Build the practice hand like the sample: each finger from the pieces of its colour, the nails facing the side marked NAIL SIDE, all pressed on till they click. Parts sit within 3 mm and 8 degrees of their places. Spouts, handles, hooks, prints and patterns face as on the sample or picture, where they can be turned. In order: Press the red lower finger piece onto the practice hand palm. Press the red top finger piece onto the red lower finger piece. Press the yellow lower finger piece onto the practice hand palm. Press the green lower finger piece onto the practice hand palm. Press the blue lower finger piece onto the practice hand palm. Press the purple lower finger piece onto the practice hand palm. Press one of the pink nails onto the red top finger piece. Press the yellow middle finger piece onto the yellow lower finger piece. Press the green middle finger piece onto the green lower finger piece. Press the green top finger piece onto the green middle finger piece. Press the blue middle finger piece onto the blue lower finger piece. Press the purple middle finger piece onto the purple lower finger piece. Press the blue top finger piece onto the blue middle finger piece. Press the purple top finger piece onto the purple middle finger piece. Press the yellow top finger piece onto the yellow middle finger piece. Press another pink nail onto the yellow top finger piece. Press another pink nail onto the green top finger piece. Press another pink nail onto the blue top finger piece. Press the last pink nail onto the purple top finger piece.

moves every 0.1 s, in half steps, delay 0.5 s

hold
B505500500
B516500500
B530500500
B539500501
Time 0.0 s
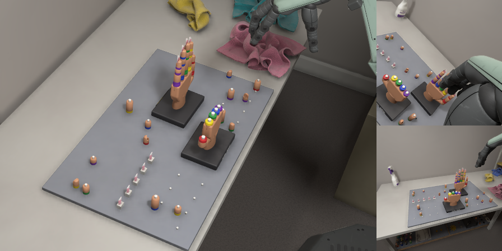C544 R578709546500600500401500516115t519487648i527625649m505626650r484626645e653720518

B539500501
B531500501
B517500500
hold
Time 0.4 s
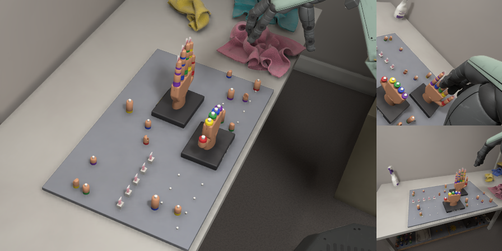C544 R575709547499600500401499516115t519487648i527625649m505626650r484626645e650720519

hold
hold
hold
hold
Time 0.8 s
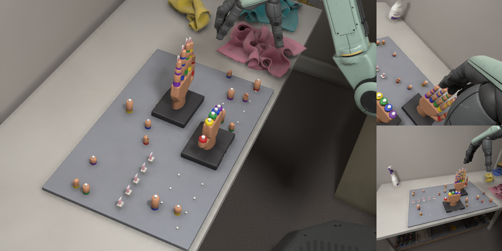C544 R558710549501600500401501515115t519487648i527625649m505626650r484626645e635720521

Rm500498500
Ri497500500m500477498r500488501
Ri495500500m501448482r500451492
Ri493500499m502436455r502430465
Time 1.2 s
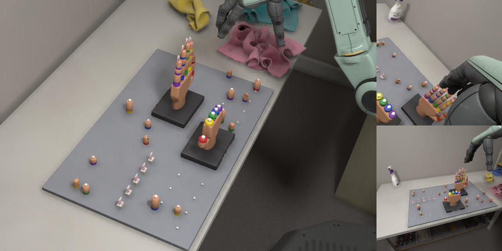C544 R559709549500600500401500515115t519487648i527625649m505626650r484626645e633720521

Rm502454450r503441438
Rm502481465r503473446
Rr501495471
Rm500499493r500500491
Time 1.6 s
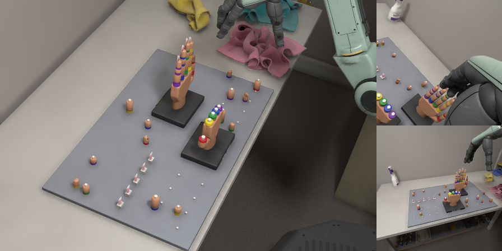C544 R559709549500600500401500515111t519487648i526625649m505610649r484618646e633720521

Ri500501500m500500494
R501504503t500503501i500497500m500500496r500500499
R504508506t500507501i500493500
R507512511500502500500t500510501i500491500
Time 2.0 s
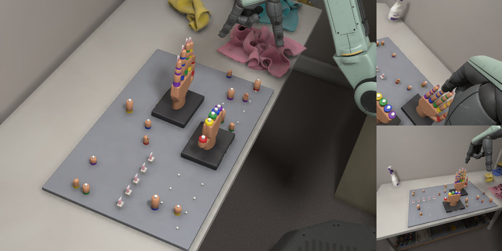C544 R559709549500600500401500515081t520487647i520621650m508553596r486548584e633720521

R507518517t500511500i500491500
R509526522500504500500t500510500i500490500
R513530525500504500500t500510500i500490500
R515536530500506500500t500510500i500489500
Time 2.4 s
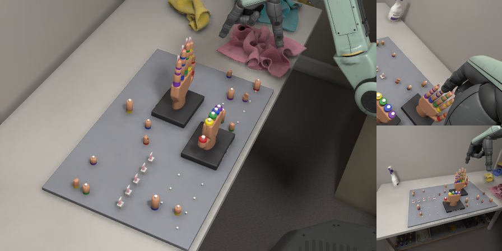C544 R559710549500600500401500515078t520488648i520618650m508553590r486548580e634720521

R518540534500506500500t500511500i500489500
R520542536502508501500t500511500i500489500
R519544538502508501500t500510500i500489500
R519544538500508500500t500510500i500490500
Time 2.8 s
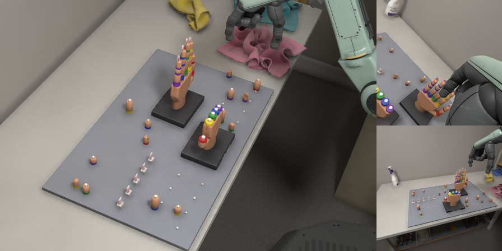C544 R561714553500600500402500518058t520502649i520606650m508553590r486548580e637721520

R517544537500510500500t499510500i500489500
R517546537502510501500t500510500i500495500
R519546538503510499500t500510500i500495500
R519544538503510499500t501502499i501494499m500500499
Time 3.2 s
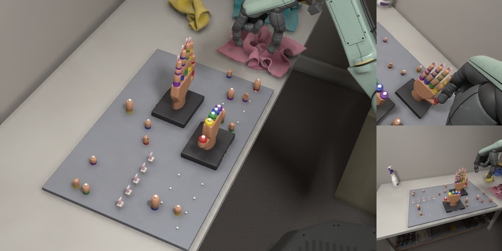C544 R565723561500600500403500523037t520516649i520592650m508553590r486548580e644722517

R519544538502508501500t501510497i502485496m500500497r500501497
R517546537500506500500t500501500i500499500m500500501r500501500
R518546535500506500500t500501500i500501500m500500501
R520546536502506501500t500507499i500495499m500500498r500500499
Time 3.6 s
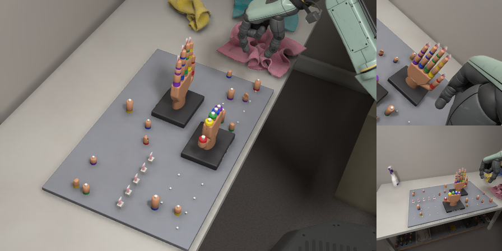C544 R569734569500600499404500529020t519528649i520581650m508553590r486548580e648722513

R520546536502506501500t499500501i499504501m500500501r500499501
R518546535t500502500i500500501m500500501r500499500
R516544535501504498500t500496501i499507501r500500501
R514540532
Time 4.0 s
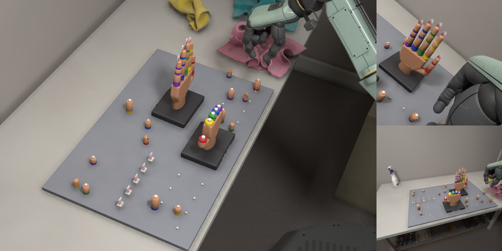C544 R573744578500600499406500535010t520534648i521574649m508552589r486549579e650722511

R512536527502504501500
R510532520
R508528513
R505522510
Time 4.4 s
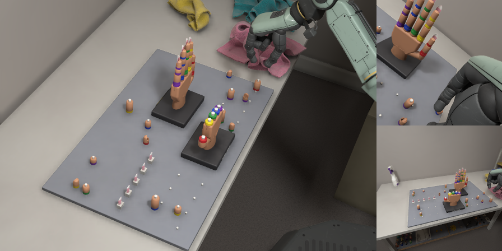C544 R577754586500600499407500538009t520536648i521575650m508552590r487548579e651722510

R503516505501502498500
R501508503
R500502500
hold
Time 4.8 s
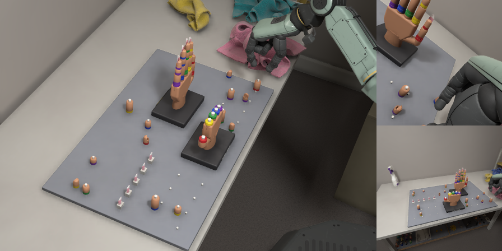C544 R579762591500600500408500540012t520534648i521578649m508553590r486549579e651722511

R501500498
hold
R500500500
R499502502
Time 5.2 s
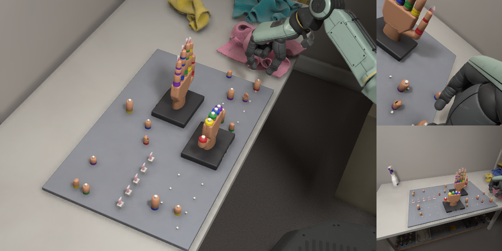C544 R580765592501600500409501541012t520534648i521578650m508553590r486549579e650722511

R501514504
R500528506
R500534506
R500530506
R501526504
R501526503
R500524500
